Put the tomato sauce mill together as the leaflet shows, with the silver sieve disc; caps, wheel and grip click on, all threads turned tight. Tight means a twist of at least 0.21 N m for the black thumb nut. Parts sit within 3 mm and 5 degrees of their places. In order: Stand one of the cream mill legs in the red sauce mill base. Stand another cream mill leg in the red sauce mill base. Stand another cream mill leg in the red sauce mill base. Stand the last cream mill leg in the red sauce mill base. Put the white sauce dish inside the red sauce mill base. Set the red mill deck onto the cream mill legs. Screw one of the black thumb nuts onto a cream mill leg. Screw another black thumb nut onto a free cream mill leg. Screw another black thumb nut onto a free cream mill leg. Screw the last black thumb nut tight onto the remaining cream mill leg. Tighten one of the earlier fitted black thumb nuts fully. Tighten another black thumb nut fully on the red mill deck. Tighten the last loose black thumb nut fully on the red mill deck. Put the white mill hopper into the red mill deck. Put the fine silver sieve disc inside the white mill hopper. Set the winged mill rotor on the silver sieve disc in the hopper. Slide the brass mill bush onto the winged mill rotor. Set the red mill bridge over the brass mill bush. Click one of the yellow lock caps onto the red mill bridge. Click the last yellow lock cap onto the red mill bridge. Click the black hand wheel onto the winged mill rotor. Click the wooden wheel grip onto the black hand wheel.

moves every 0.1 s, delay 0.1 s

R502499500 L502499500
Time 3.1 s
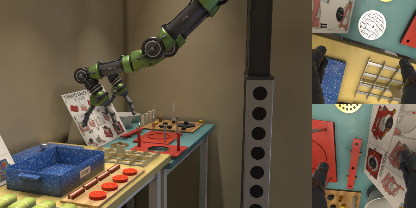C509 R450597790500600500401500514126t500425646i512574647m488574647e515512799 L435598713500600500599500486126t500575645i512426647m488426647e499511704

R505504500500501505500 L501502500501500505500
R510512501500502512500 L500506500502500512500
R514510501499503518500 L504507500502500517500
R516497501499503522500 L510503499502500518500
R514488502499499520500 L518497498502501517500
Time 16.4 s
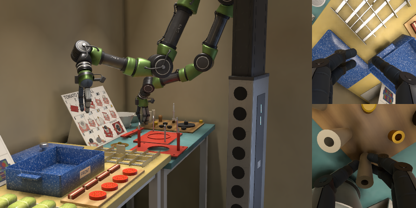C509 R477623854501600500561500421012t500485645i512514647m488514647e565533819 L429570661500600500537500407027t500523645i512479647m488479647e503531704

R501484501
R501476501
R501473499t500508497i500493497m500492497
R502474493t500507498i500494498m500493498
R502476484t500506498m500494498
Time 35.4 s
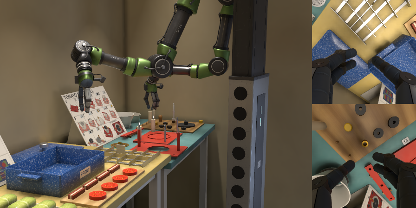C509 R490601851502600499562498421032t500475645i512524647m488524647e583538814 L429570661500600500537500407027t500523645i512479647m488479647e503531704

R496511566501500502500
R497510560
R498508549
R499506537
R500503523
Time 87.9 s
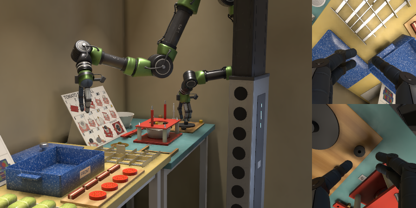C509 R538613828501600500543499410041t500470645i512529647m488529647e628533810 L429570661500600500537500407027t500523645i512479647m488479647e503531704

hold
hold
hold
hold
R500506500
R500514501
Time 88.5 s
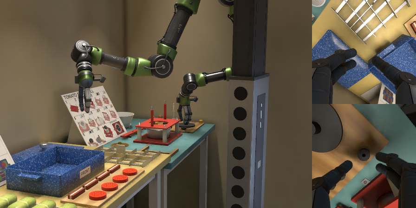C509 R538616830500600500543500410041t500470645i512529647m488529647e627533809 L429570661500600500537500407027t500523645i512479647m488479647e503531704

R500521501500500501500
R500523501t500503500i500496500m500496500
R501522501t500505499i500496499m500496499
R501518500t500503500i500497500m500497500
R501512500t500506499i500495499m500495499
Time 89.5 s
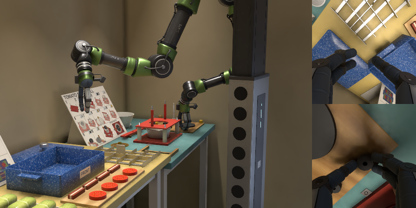C509 R537626830500600500543500410026t500479644i512522646m488521646e623534809 L429570661500600500537500407027t500523645i512479647m488479647e503531704

Rt500516494i500488496m500488496
Rt500504500i500496500m500496500
Rt500501500i500498500
Rt500509498i500492498m500492498
Rt500518493i500486495m500486495
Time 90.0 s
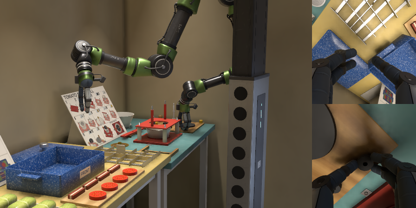C509 R537626830500600500543500410022t500481645i512520646m488519646e623534809 L429570661500600500537500407027t500523645i512479647m488479647e503531704

Rt500519491i500485494m500486494
Rt500519492i500483494m500484494
hold
hold
R500492501
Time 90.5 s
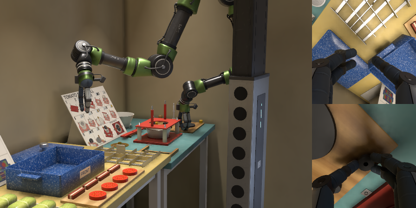C509 R537626830500600500543500410018t500483644i512519646m488518646e623534809 L429570661500600500537500407027t500523645i512479647m488479647e503531704

R497483502
R489475505
R479470508
R467464511
R458460511
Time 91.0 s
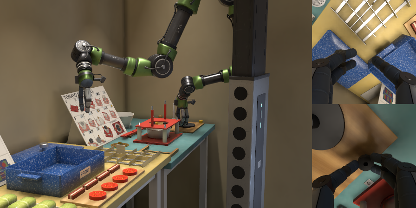C509 R532617832500600500543500410018t500483644i512519646m488518646e621535808 L429570661500600500537500407027t500523645i512479647m488479647e503531704

R451456508
R449455503
R449456495
R450457486
R452460476
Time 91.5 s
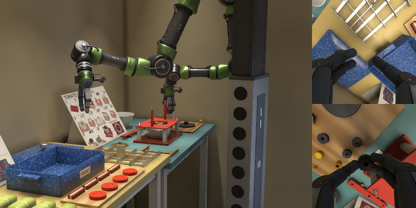C509 R513602833500600500543500410018t500483644i512519646m488518646e609538809 L429570661500600500537500407027t500523645i512479647m488479647e503531704

R455465469
R461475466
R468485467
R478498474
R487506482
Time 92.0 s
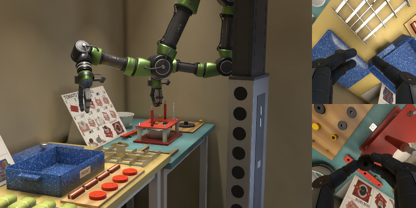C509 R497591821500600500543500410018t500483644i512519646m488518646e592539811 L429570661500600500537500407027t500523645i512479647m488479647e503531704

R494509491
hold
hold
hold
hold
R501509500
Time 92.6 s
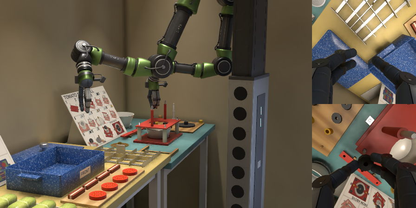C509 R494593817500600500543500410018t500483644i512519646m488518646e588538810 L429570661500600500537500407027t500523645i512479647m488479647e503531704

R502519501
R502526501
R502526501
R501522501
R501517501
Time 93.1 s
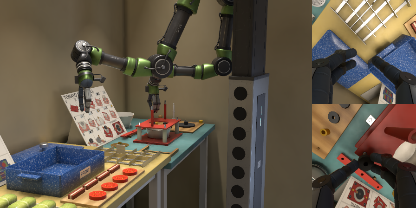C509 R494600817500600500543500410018t500483644i512519646m488518646e588538810 L429570661500600500537500407027t500523645i512479647m488479647e503531704

R501514501
R501513500500502500500
R502510500500515500500t500517493i500482493m500483493
R502505500500530501500
R502502500500542501500
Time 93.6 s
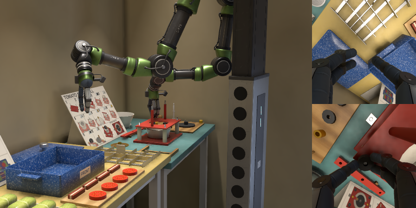C509 R494606817500600500540500408018t500483644i512519646m488518646e586538810 L429570661500600500537500407027t500523645i512479647m488479647e503531704

R502502500500546500500i500484494m500485495
R502501501500535500500
hold
hold
hold
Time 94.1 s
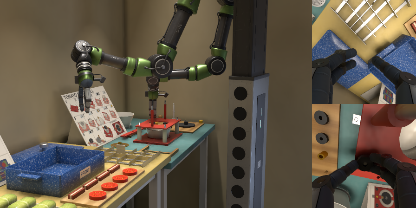C509 R494606817499600500492500400018t500482644i512518645m488517646e578537809 L429571661500600500537500407027t500523645i512479647m488479647e503531704

hold
R502501500500501499500
hold
hold
hold
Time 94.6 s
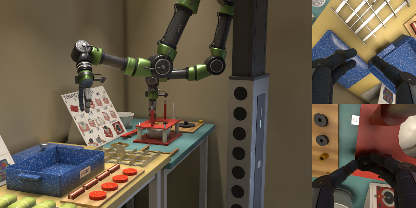C509 R494606817500600500489500401018t500482644i512518645m488517646e577537809 L429570661500600500537500407027t500523645i512479647m488479647e503531704

R501501499t500509497i500492498m500492498
R501501498t500501500i500499500m500499500
R501500493t500499500i500501500m500501500
R502500489t500498500i500503500m500503500
R508500486t500498499i500505500m500505500
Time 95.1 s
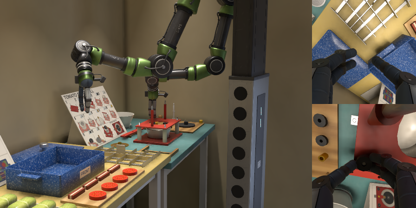C509 R494606816500600500489500401024t500477645i512519646m488518646e577537809 L429570661500600500537500407027t500523645i512479647m488479647e503531704

R514500485t500500499i500504500 L501499500
R517501482
R513500479t500507498
R505500478t500510498
R496499479t500511498
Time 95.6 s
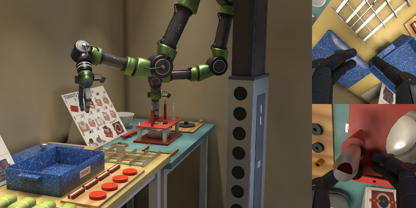C509 R499606810500600501489501401033t500472645i512523646m488522646e580538808 L429570661500600500537500407027t500523645i512479647m488479647e503531704

R486499483t500510498
R480499489t500507498
R478500497
R480500505t500497501i500501500m500501500
R485499512t500494502m500502500
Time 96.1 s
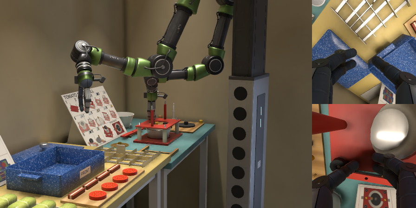C509 R491607806500600500489500401024t500482643i512523646m488522646e573536806 L429571661500600500537500407027t500523645i512479647m488479647e503531704

R490499517t500493503i500502501m500502501
R499499520t500495502
R507500520t500494502
R516501518t500493501
R523501513500500500500t500492501
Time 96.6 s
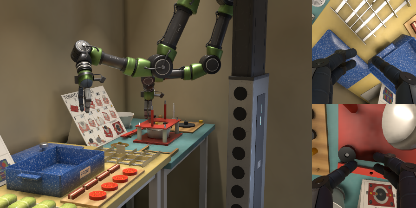C509 R489606812500600500490500401029t500479645i512525647m488524647e571536807 L429571661500600500537500407027t500523645i512479647m488479647e503531704

R529501505t500492501
R532502496t500496501
R524500486t500501500
R516500481t500504500
R505500479t500506499
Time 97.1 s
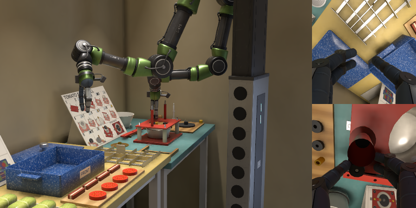C509 R498606812500600500490500401040t500467646i512525647m488524647e580537808 L429570661500600500537500407027t500523645i512479647m488479647e504531704

R495500480t500507499
R486500484t500508499
R480499489t500508499
R475498497t500506499
R477500506
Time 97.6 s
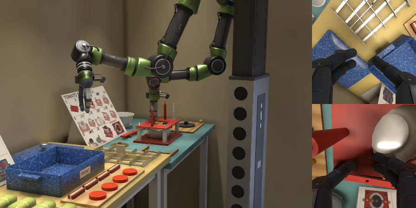C509 R494607805500600500489500401029t500478645i512525647m488524647e575536806 L429570661500600500537500407027t500523645i512479647m488479647e503531704

R482500513
R489500518t500497500
R499499520
R508500520t500495501
R516500517t500495501
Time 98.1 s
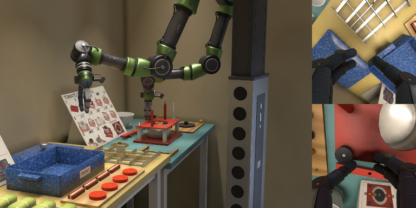C509 R488607810500600500489500401029t500479644i512525647m488524647e571535807 L429570661500600500537500407027t500523645i512479647m488479647e503531704

R522500512t500493502
R528501504
R531502496t500497501
R525500487
R516500481t500505499
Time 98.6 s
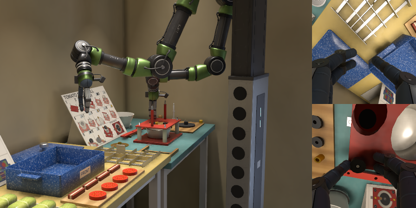C509 R497607813500600500490500401040t500468647i512525647m488524647e580537808 L429570661500600500537500407027t500523645i512479647m488479647e504531704

R505500478t500506499
R495500479t500507498
R486500484t500507499
R480499490t500507499
R476498498t500504499
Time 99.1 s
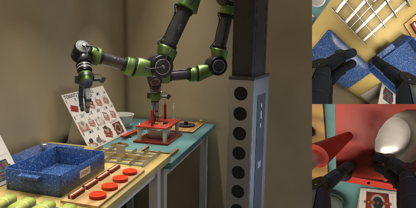C509 R496607805500600500489500401030t500478645i512525647m488524647e577537807 L429570661500600500537500407027t500523645i512479647m488479647e503531704

R477499506
R482500513t500498500
R489500518t500496501
R499500520t500496501
R508500520t500494502
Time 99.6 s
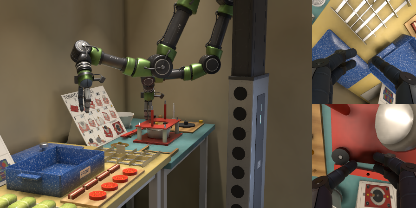C509 R488607809500600500489500401029t500479644i512525647m488524647e571535806 L429571661500600500537500407027t500523645i512479647m488479647e503531704

R516500517
R523500511t500494502
R530501504
R533502494t500498500
R527500485t500503499
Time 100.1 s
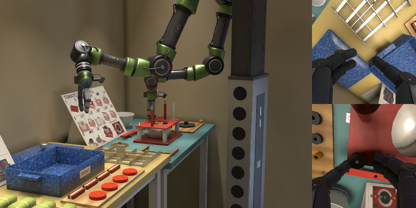C509 R495607814500600500490500401040t500468647i512525647m488524647e579537808 L429570661500600500537500407027t500523645i512479647m488479647e504531704

R517500478t500505499
R505500476t500507499
R494500477t500504499
R485500482
R479500489
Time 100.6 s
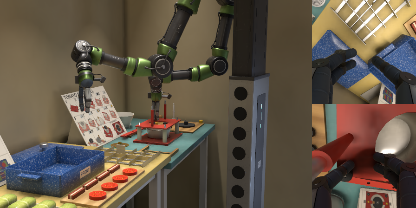C509 R498607806500600500489500401034t500474645i512525647m488524647e580537807 L429570661500600500537500407027t500523645i512479647m488479647e503531704

R476499498
R476499506m500501500
R480499515
R486499520
R497500523
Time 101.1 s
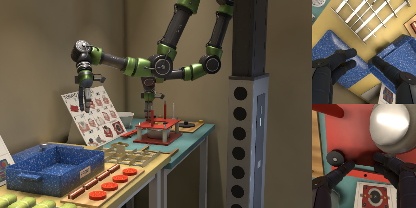C509 R489607806500600500489500401033t500475645i512525647m488525647e571535806 L429570661500600500537500407027t500523645i512479647m488479647e503531704

R506499523
R517499519
R525499512
R530500503t500499501
R533501494
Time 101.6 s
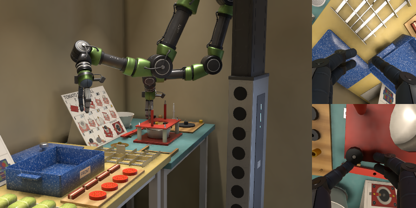C509 R491607814499600500490500401037t500471646i512525647m488525647e574536808 L429571661500600500537500407027t500523645i512479647m488479647e503531704

R528501484
R520500479t500507499
R511500482t500508499
Rt500507498
Rt500501499
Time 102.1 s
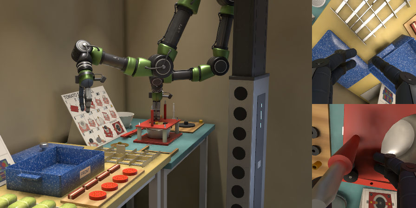C509 R500607809500600500490500401033t500475646i512525647m488525647e582538808 L429570661500600500537500407027t500523645i512479647m488479647e503531704

hold
hold
Rt500498501
hold
R500499499
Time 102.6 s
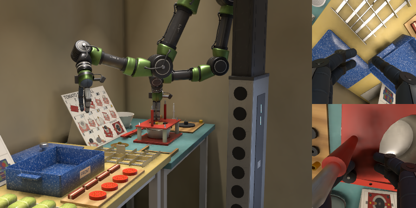C509 R500607808500600500489500401034t500474646i512525647m488525647e582538808 L429570661500600500537500407027t500523645i512479647m488479647e503531704

R496499493
R491499487
R484499486
R479500489
R475500497
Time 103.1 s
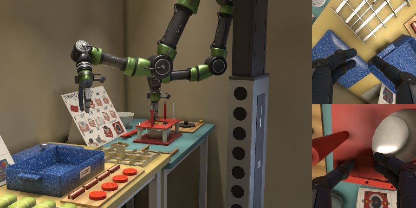C509 R496607804500600500489500401034t500474646i512525647m488525647e577537806 L429570661500600500537500407027t500523645i512479647m488479647e503531704

R474500506
R479500515t500499500
R487499521
R498499524
R507499523
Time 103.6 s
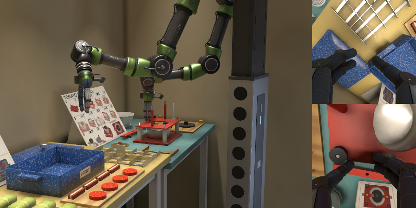C509 R488607808500600500489500401034t500474646i512525647m488525647e570535806 L429570661500600500537500407027t500523645i512479647m488479647e503531704

R517499518
R524499512
R529500503
R532500494t500502499
R527500484t500506499
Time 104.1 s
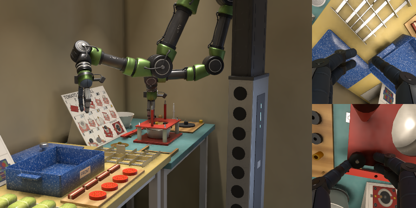C509 R495607814500600500490500401040t500468647i512525647m488525647e578537808 L429570661500600500537500407027t500523645i512479647m488479647e503531704

R519500478t500508498
R506500475t500509498
R495500476
R485500482t500501500
R478500489t500498501
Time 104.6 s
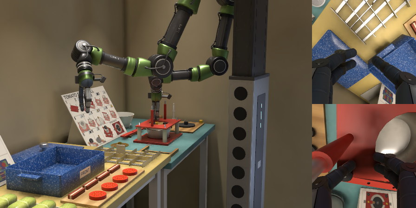C509 R497607805500600500489500401031t500477644i512525647m488525647e579537807 L429570661500600500537500407027t500523645i512479647m488479647e503531704

R475499498
R476499506
R481499514
R487499520
R497499523t500499500
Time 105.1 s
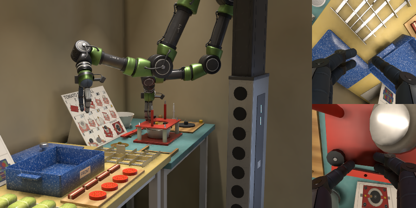C509 R488607807500600500489500401033t500475645i512525647m488525647e570535806 L429570661500600500537500407027t500523645i512479647m488479647e503531704

R506499523
R517499519
R524499512
R530500504
R533501494
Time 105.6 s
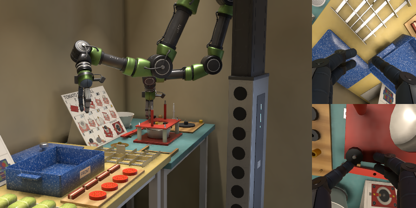C509 R491607814499600500490500401036t500472646i512525647m488525647e574536808 L429571661500600500537500407027t500523645i512479647m488479647e503531704

R529501485
R522501478t500508499
R507499475t500508499
R495499476t500507499
R484500481t500503499
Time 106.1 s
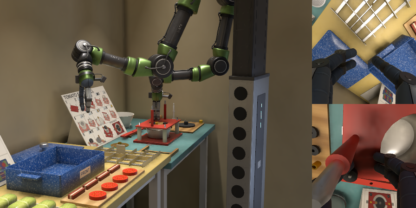C509 R499607807500600500490500401033t500475645i512525647m488525647e580537808 L429570661500600500537500407027t500523645i512479647m488479647e503531704

R478500488t500499500
R475500497
R476499506
R481499514
R487499520t500499500
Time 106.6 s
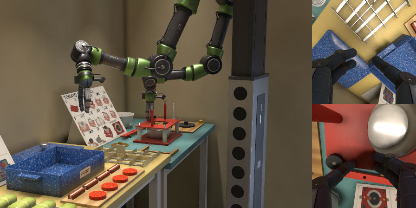C509 R490607805500600500489500401033t500475645i512525647m488525647e572536806 L429570661500600500537500407027t500523645i512479647m488479647e503531704

R498499523
R506499523
R517499519
R523498514
R522490508
